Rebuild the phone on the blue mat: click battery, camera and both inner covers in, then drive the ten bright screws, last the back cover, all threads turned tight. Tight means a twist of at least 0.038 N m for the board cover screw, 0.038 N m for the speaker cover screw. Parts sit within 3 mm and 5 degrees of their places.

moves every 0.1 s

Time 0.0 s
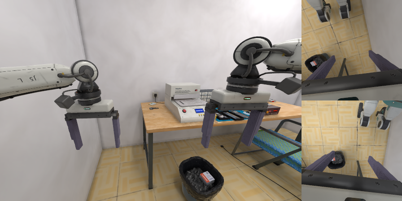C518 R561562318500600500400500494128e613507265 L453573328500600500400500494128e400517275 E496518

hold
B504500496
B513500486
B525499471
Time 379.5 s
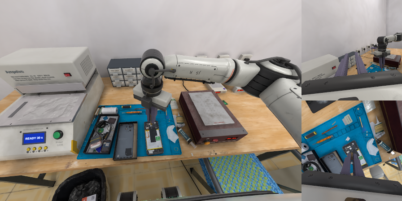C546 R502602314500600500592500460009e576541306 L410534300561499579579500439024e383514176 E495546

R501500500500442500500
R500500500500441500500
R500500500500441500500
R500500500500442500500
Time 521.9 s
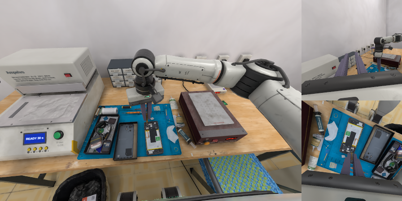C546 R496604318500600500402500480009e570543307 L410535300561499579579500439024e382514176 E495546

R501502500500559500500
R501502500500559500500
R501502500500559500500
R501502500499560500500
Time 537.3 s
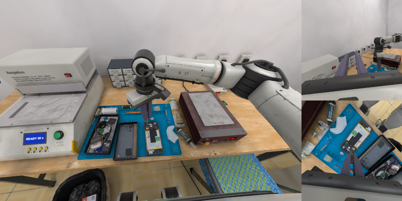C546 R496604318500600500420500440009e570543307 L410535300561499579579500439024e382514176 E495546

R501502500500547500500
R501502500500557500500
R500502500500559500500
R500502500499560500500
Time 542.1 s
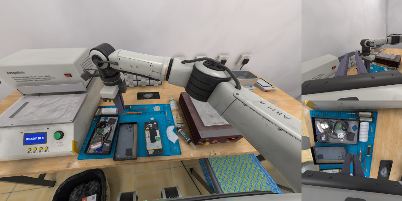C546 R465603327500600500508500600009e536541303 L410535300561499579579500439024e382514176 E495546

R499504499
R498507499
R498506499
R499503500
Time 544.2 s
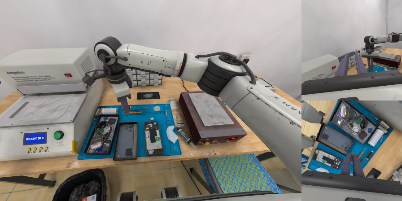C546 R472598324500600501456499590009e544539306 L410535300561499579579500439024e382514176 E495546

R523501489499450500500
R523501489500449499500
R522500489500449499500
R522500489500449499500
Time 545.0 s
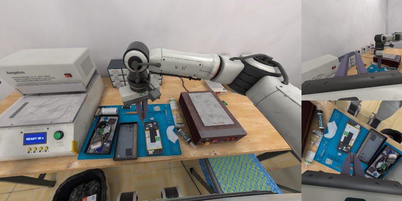C546 R492598314499600501412500453009e566540308 L410535300561499579579500439024e382514176 E495546

R509506496500479499500
R504506498500490499500
R501505500
R500503500
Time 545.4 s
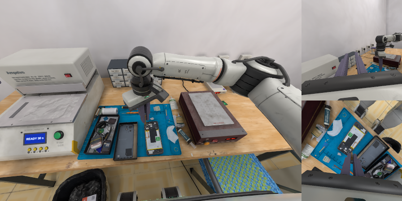C546 R494600313500600501419500441009e568541307 L410535300561499579579500439024e382514176 E495546

hold
hold
hold
R500503500
R501506499
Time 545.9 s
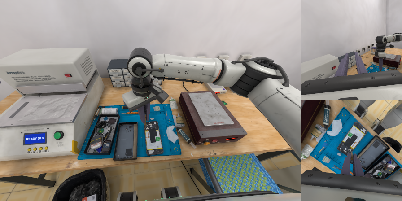C546 R494602313500600501419500442009e568542307 L410535300561499579579500439024e382514176 E495546

R501506499
R500504499
R500502500
R500501500
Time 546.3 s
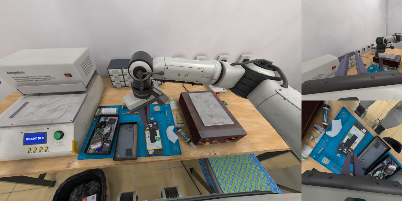C546 R494603313500600501419500442009e569543307 L410535300561499579579500439024e382514176 E495546

hold
hold
hold
hold
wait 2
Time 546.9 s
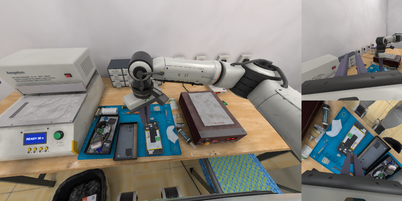C546 R494603313500600501419500442009e569543307 L410535300561499579579500439024e382514176 E495546

R500501500
hold
R501502499499504500500
R501503500499525500500
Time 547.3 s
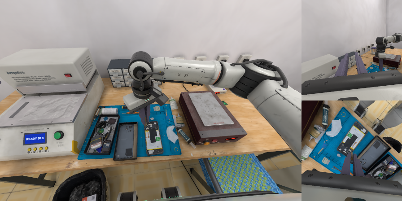C546 R494603313500600500417500444009e569543307 L410535300561499579579500439024e382514176 E495546

R501503500500547500500e500506500
R501503499500557500500
R501503499500559500500
R501502500500559500500
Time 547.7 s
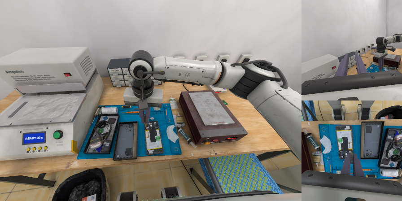C546 R495603313500600501400500508009e569543307 L410534300561499579579500439024e383514176 E495546

R501502500499559500500
R501502500499559500500
R501502500500559500500
R500502500500558500500
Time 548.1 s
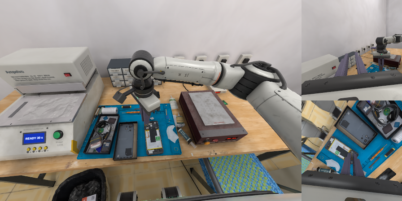C546 R495603313500600500453500588009e569544307 L410534300561499579579500439024e383514176 E495546

R500502500500558500500
R500502500500559500500
R500502499500559500500
R500502499500559500500
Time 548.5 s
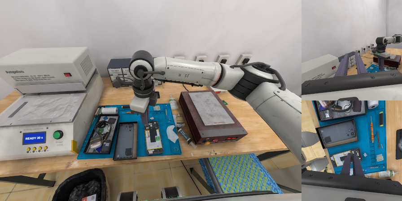C546 R495603313500600500539500592009e569545307 L410534300561499579579500439024e383514176 E495546

R500501500500559500500
R500501500500559500500
R500502500500559500500
R500502500500558500500e499508499
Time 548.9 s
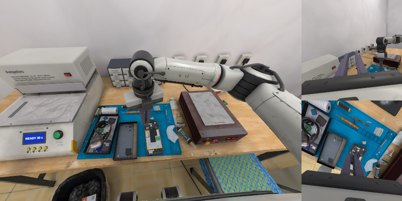C546 R495603313500600500593500538009e569546307 L410534300561499579579500439024e383514176 E495546

R500501500499558500500
R499502500499559500500
R499502499500559499500
R499501499500558499500
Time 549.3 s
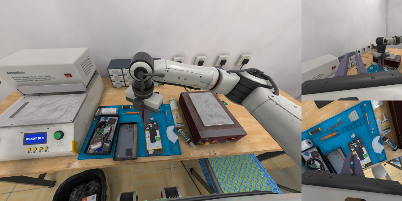C546 R494604313500600500588500452009e568549307 L410535300561499579579500439024e382514176 E495546

R500501500500554500500
R500502501500534500500
R501502501500512500500
hold
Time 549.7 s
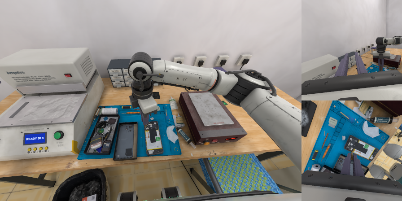C546 R494604313500600500542500409009e568550307 L410535300561499579579500439024e382514176 E495546

hold
R500500501
R499498501500495500500
R499498501500475500500
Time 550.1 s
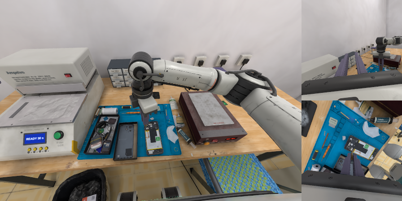C546 R494604313500600500542500409009e568550307 L410535300561499579579500439024e382514176 E495546

R500499500500453500500
R501500500500443500500
R501500500500442500500
R501500500500442500500
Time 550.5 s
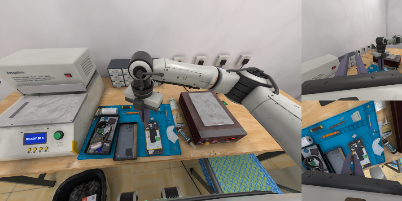C546 R494603313500600500595500468009e568548307 L410535300561499579579500439024e382514176 E495546

R501500500500442500500
R500500500500442500500
R500500500500442501500
R500499501500441501500
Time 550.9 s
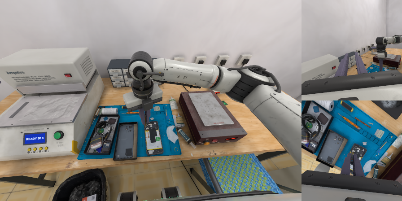C546 R494603313500600500585500553009e569547307 L410535300561499579579500439024e382514176 E495546

R501500501500441500500
R500500500500442500500
R500500500500442500500
R500500500500441500500
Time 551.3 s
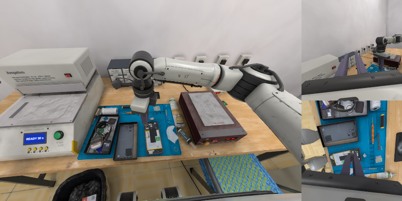C546 R495603313500600500512500599009e569546307 L410535300561499579579500439024e382514176 E495546

R500500500500441500500
R500500501500442500500
R500500501500442500500
R499500500500442500500
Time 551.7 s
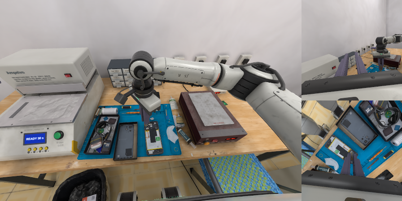C546 R495603313500600500430500571009e569545307 L410535300561499579579500439024e382514176 E495546

R499500500500442500500
R500500500500441500500
R500500500500441500500
R500500500500442500500
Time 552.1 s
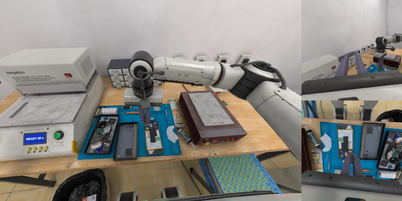C546 R494603313500600500400500501009e569544307 L410535300561499579579500439024e382514176 E495546

R499500500500446500500
R500502499500466500500
R500503499501492500500
R501502500501523500500
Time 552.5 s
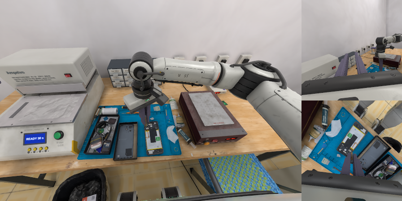C546 R494604313500600500418500443009e569544307 L410535300561499579579500439024e382514176 E495546

R501502500500547500500
R501502500499557500500
R501502500499559500500
R501502500500560500500
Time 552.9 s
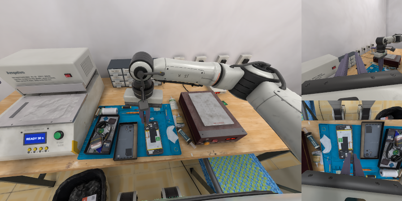C546 R495604313500600500402500518009e569544307 L410535300561499579579500439024e382514176 E495546

R501502500500560500500
R501502500500560500500
R501502500500560500500
R501502500500559500500
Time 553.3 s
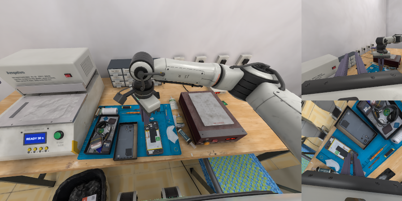C546 R495604313500600500452500588009e569545307 L410535300561499579579500439024e382514176 E495546

R501502500500559500500
R501502500500560499500
R500502500500560499500
R500502499500560500500
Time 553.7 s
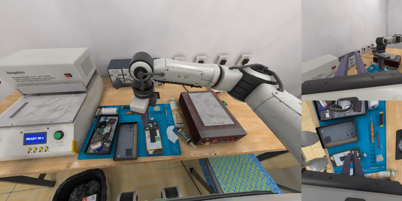C546 R495604313500600500538500593009e569546307 L410535300561499579579500439024e382514176 E495546

R500501499500560500500
R500501499500560500500
R500502500500559500500
R500501500500559500500
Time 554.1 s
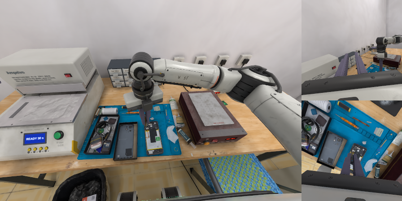C546 R495604313500600500596500528009e569547307 L410535300561499579579500439024e382514176 E495546

R500501500500559500500e500509499
R500501500500559500500
R499501500500559500500e500492501
R499501500499559500500
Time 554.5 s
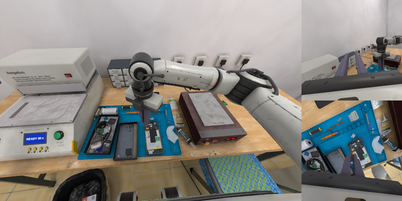C546 R494604313500600501588501452009e568548307 L410535300561499579579500439024e382514176 E495546

R500501500499554500500
R500501500500533500500
R500501500500512500500
hold
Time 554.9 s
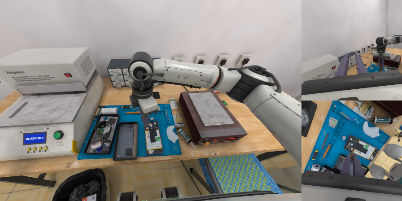C546 R494603313500600500542500409009e569547307 L410535300561499579579500439024e382514176 E495546

hold
R500500500
R499498500500495500500
R500498500500475500500
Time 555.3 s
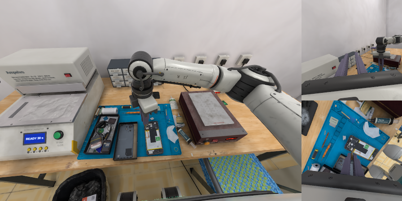C546 R494603313500600500549500413009e568547307 L410535300561499579579500439024e382514176 E495546

R500499500500453500500
R500500500500444500500
R500500500500442500500
R501500500500442500500
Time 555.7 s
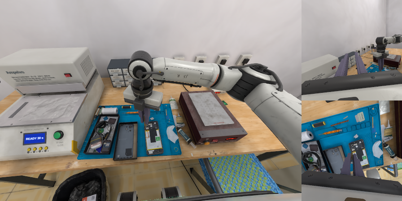C546 R494603313500600500598500479009e568546307 L410535300561499579579500439024e382514176 E495546

R501500500500442500500
R501500500500441500500
R500500501500441500500
R500500501500442501500
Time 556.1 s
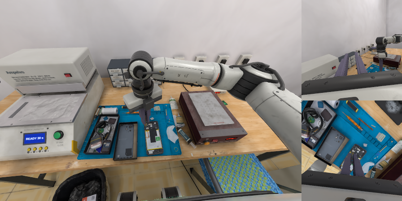C546 R495603313500600500584500554009e569545307 L410535300561499579579500439024e382514176 E495546

R500500500500442501500
R501500500500442500500
R500500501500441499500
R500500501500441500500
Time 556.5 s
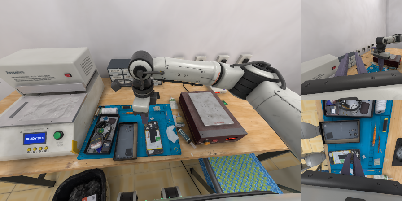C546 R495603313500600500500500600009e569544307 L410535300561499579579500439024e382514176 E495546

R500500500500442500500
R500500500500442500500
R499500500500441500500
R500500500500441500500
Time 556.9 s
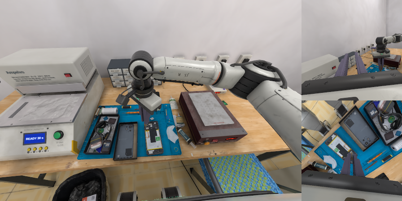C546 R495603313500600500430500571009e569543307 L410535300561499579579500439024e382514176 E495546

R500500500500442500500
R499500500500442500500
R499500500500442500500
R499499500500442500500
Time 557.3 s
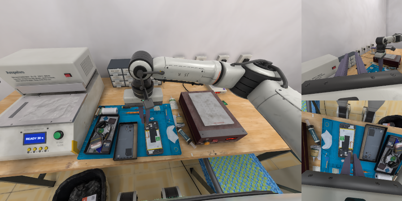C546 R494603313500600500402500480009e569543307 L410535300561499579579500439024e382514176 E495546

R500500500500445500500
R500502500500466500500
R501503500500493500500
R501502500500523500500
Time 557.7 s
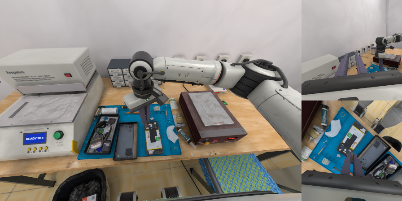C546 R494603313500600500415500448009e569543307 L410535300561499579579500439024e382514176 E495546

R501502500500547499500
R501502500500557499500
R501502500500559500500
R501502500500560500500
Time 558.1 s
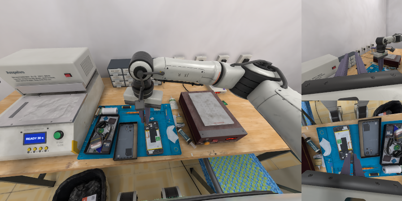C546 R495603313500600500404500529009e569543307 L410535300561499579579500439024e382514176 E495546

R501502500500560500500
R501502499500559500500
R501502499500559500500
R501502500500560500500
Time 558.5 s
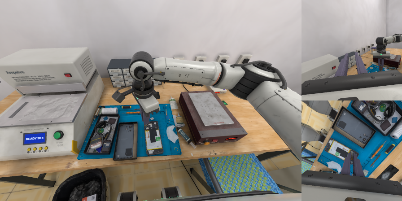C546 R495603313500600500462500592009e569544307 L410535300561499579579500439024e382514176 E495546

R501502500499560500500
R501502499500560500500
R500502499500560500500
R500502499500560500500
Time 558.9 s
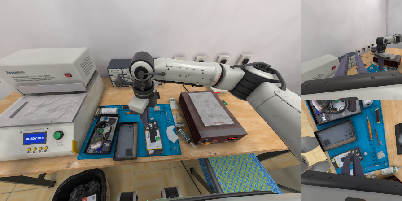C546 R495603313500600500548500588009e569545307 L410535300561499579579500439024e382514176 E495546

R500502500499560500500
R500502500499559500500
R500502499500559500500
R500501499500560499500
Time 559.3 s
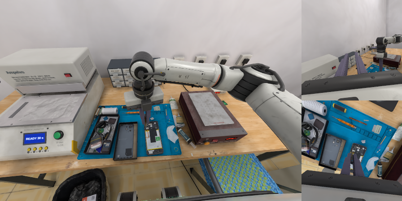C546 R495603313499600500598500518009e569546307 L410535300561499579579500439024e382514176 E495546

R499501500500560499500
R499502500500559500500
R500501500500558500500
R500501500500559500500
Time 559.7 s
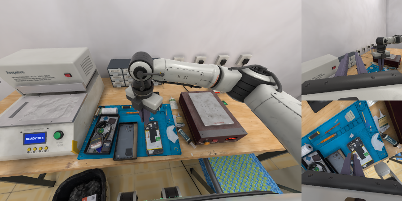C546 R494603313500600500575500434009e569547307 L410535300561499579579500439024e382514176 E495546

R500502500500555500500
R500502500500534500500
hold
hold
